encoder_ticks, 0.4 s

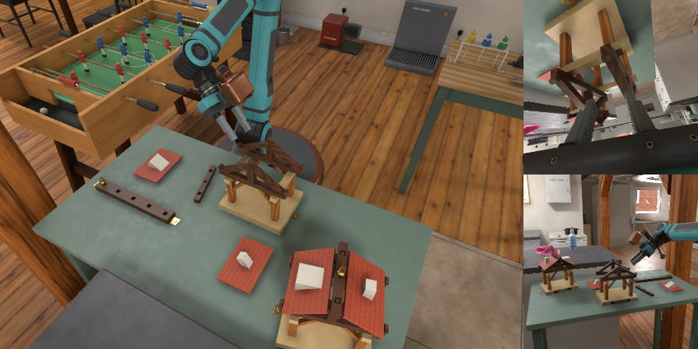R joints -23 -21 121 48 69 -83, 393 311 213, -5 73 -68, -100 -6 1, 42. Camera 880 903 825, -49 -50 -71, -72 70 0
1783,1803,3422,2589,2839,1109,42

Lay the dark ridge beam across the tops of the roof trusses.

1826,1767,3486,2545,2686,1238,42
